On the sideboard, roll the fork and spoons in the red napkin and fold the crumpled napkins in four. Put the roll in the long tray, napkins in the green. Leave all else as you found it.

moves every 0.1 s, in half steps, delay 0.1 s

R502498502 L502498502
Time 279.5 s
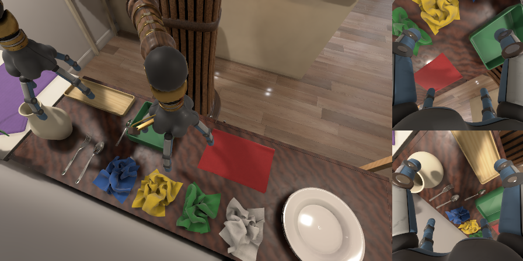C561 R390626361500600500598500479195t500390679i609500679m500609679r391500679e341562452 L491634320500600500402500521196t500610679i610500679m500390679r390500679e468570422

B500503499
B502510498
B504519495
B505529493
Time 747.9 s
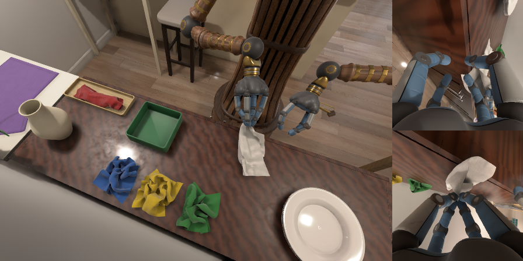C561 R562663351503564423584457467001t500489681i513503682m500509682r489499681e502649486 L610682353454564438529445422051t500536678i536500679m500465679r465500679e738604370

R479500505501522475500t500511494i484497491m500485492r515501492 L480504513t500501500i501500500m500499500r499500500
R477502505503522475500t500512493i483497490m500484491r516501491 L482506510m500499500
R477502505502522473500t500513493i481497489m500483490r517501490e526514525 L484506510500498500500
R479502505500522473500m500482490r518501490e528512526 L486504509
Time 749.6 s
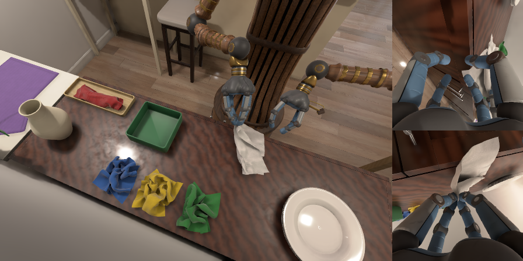C561 R551664353503564423537428442001t500489681i513503682m499509682r489499681e509652498 L603684357454564438530445422054t500537678i537500679m500463679r464500679e730612369

R492506508501512487500e493496506 L480500502498496500500e481528508
R488508509500516482500e479488507 L472502502498492500500t500503500i503500500m500497500r497500500e470540511
R486510509501518477500t500509495i487497493m501488494e478486511 L464504502498490502500
R482512512500522473500t500510495i486497492m501487493r512501493e479486515 L457504501497490503500t500503500i503500500m500497500r497500500
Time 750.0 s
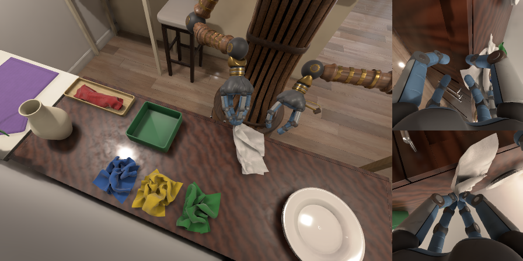C561 R549665354503564423527425439001t500489681i513503682m499509682r489499681e507651500 L599685357456563436532445423058t500539678i539500679m500462679r462500679e726618371

R482514512500522473500t500511494i484497491m501486492r514501492e472482514 L455502502496490501500m500497500r497500500
R482514512502522473500i483497491m500485492r515501492e468480511 L455502502498490500500t500503500i503500500m500497500r497500500
R482512512502522473500t500512493i482497490m500483491r517501491e472480512 L455504502498490500500i503500500m500497500r497500500
R484512512500522473500t500513493i481497489m500482490r518501490e481486515 L457504501497492503500t500502500r497500500
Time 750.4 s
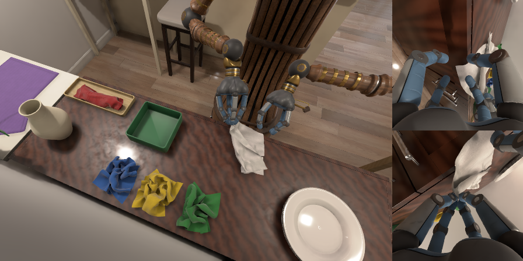C561 R545669356503564423498423436000t500489681i513503682m500509682r489499681e501647503 L589686356461562432540444427065t500542678i542500679m500458679r458500679e714628373

R486512511501520475500e483486514 L463502498497494503500m500498500
R488510511502516479500e479486509 L470500492498496500500
R493506508501512485500e480488504 L477500487500498500500
R497502505500506492500e485490499 L480500486
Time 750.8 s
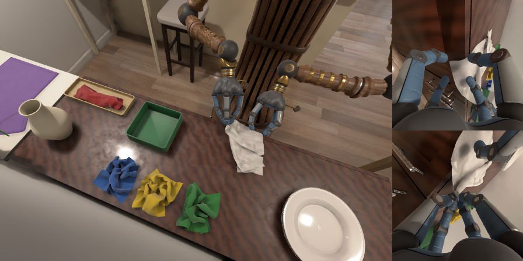C561 R541671359503564423474426438000t500489681i513503682m500509682r490499681e497644506 L580687355464560429544443430069t500544678i544500679m500455679r455500679e705635376

R498500502499502496500t500512494i483497491m500484491r515501491 L482500484
Rt500509495i487497493m500488493r512501493 L484498485t500498500i498500500m500502500r502500500
R502498502t500508496i488497494m500490495r510501495 L492496490i496500499m500505499r504500499
L496494493t500499500i499500500m500502500r502500500
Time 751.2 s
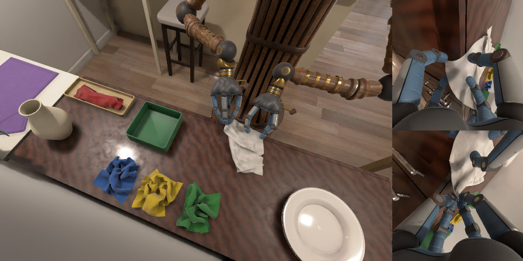C561 R541672359503564423469427439000t500489681i513503682m500509682r489499681e495643507 L576687351464561429544444430069t500544678i544500679m500455679r455500679e701636375

Lt500498500i496500499m500504499r504500499
Rr511501494 Lt500500501i501500500m500499500r500500501
Lr499500500
Lt500501500
Li501500501
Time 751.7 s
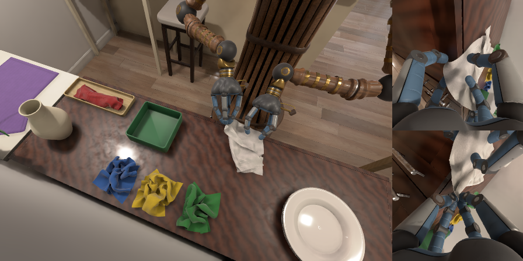C561 R541672359503564423469427439001t500489681i513503682m500509682r489499681e495643507 L575686350464561429544444430066t500542679i542500678m500458679r458500679e701635375

hold
R502498502
L504498499
Li500501500
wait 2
Lt500498499i497501499m500502499r502500499
L502498502t500495499i492501498m500507498r507500498
L502494502t500493498i488501496m500511497r511500497
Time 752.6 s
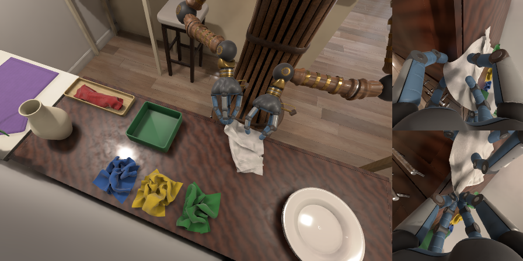C561 R541672359503564423469427439001t500489681i513503682m500509682r489499681e495643507 L575686350464561429544444430065t500542678i543499679m500458679r458500678e701635375

L504492501t500496499i492501498m500507499r506500499
L504492501t500495498i491501497m500507498r507500498
L504492501t500498500i497501500m500502500r502500500
L505492503t500496500i495501499m500505499r505500499
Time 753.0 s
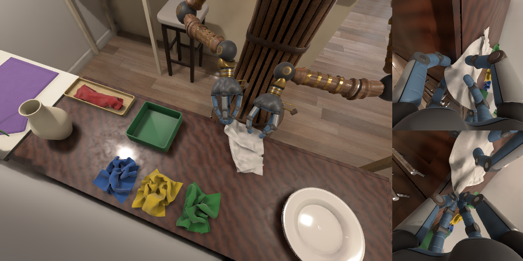C561 R541672359503564423469427439001t500489681i513503682m500509682r489499681e495643507 L576685350464561429544444430051t500536677i534499676m500467676r466500676e702635375

L505494503t500499500i499501500m500501500r501500500
L505496503t500496499i495500499m500504499r504500499
L505496505t500498500i498500500m500501500r501500500
L505496505t500503502i505500503m500495503r495500503
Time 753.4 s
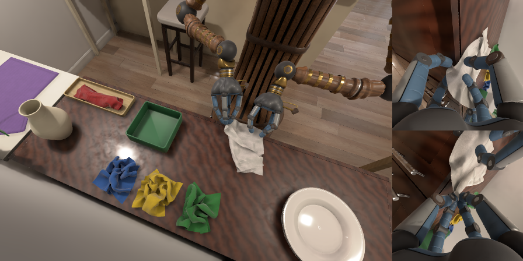C561 R541672359503564423469427439001t500489681i513503682m500509682r489499681e495643507 L577684351464561429544444430043t500532676i530500676m500471676r470500675e702634374

R502498502 L503496505t500499503i502500504m500498504r499500504
L503498505t500499502i501500503m500499503r499500503
L503498505t500495501i497500501m500503501r503500501
L503498503t500495500i494500500m500506500r505500500
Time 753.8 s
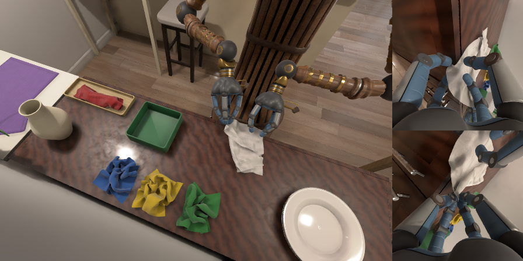C561 R541672359503564423469427439001t500489681i513503682m500509682r489499681e495643507 L577683352464561429544444430044t500531679i531500679m500468679r468500679e703634375

L503498503t500495500i494500500m500506500r505500500
Lt500495500i495500500m500506500r505500500
Lt500497499i496500498m500504498r504500498
L502498502t500494497i492500496m500508496r508500496
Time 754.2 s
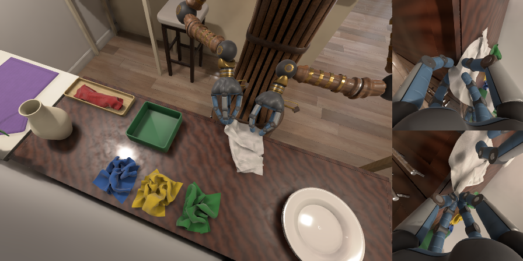C561 R541672359503564423469427439001t500489681i513503682m500509682r489499681e495643507 L578683352464561429544444430032t500525679i525500679m500474679r473500679e703634375

Lt500492496i488500494m500512494r512500494
hold
hold
Lm500502500r502500500
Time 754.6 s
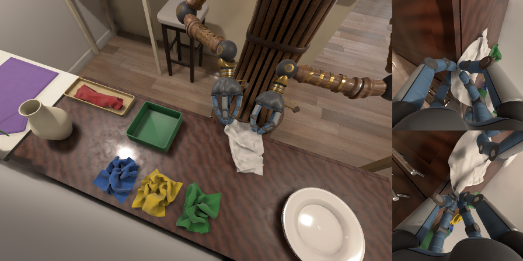C561 R541672359503564423469427439001t500489681i513503682m500509682r489499681e495643507 L578683352464561429544444430013t500517675i515500674m500485674r484500674e703634375

Lt500501501i501500501m500499501r499500502
Lt500502502i503500502m500497502r497500502
Lt500503502i504500503m500496502r496500502
Lm500496502r496500502
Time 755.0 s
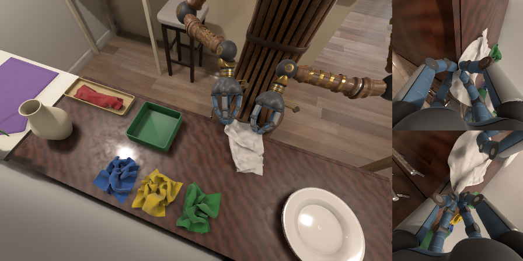C561 R541672359503564423469427439001t500489681i513503682m500509682r489499681e495643507 L578683352464561429544444430013t500518676i515500674m500486675r485500675e703634375

Li503500502m500497502r497500502
Lt500501501i503500502m500497502r497500502
Lt500501501
Lt500501501m500498501
Lt500503501i504500501m500495501r496500501
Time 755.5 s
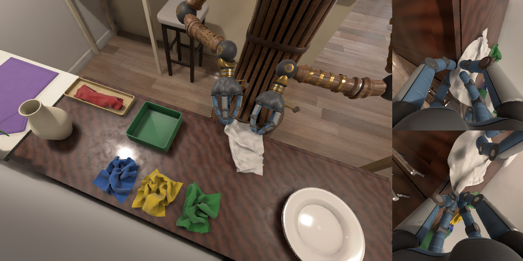C561 R541672359503564423469427439001t500489681i513503682m500509682r489499681e495643507 L578683352464561429544444430020t500520678i519500678m500481678r480500678e703634375

Lt500503501i504500501m500496501
hold
hold
Lt500497500i497500500m500502500r502500500
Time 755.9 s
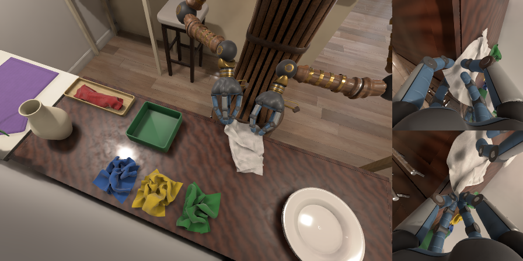C561 R541672359503564423469427439001t500489681i513503682m500509682r489499681e495643507 L578683352464561429544444430027t500523679i523500679m500477679r476500679e703634375

Lt500495500i495500500m500504500r504500500
Lt500494500i495500500m500505500r504500500
Lt500495500i494500500m500505500r505500500
Lt500495500i494500500m500505500r505500500
Lt500494500i494500500m500505500r505500500
